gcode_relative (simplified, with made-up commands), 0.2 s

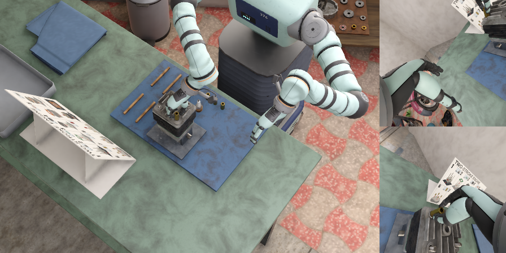R 639 36 242, 1 0 -100, 87 -50 1, 8, tips 13 26 105, 13 55 105, 5 38 58. L 539 308 286, 0 0 -100, -98 18 0, 81, tips 13 7 104, 17 -86 105, 3 -86 105. Base. Camera 1276 623 1719, -37 -31 -87, -62 79 -2

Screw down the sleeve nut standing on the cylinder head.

T1 G91 G1 X0.0 Y0.0 Z0.0 A0.0 B0.0 C0.0 S5.5
T1 M100 (thumb) -8.0 3.2 0.0
T1 M100 (index) 7.6 -3.1 0.0
T2 G91 G1 X0.0 Y0.0 Z0.0 A0.0 B0.0 C0.0 S80.2
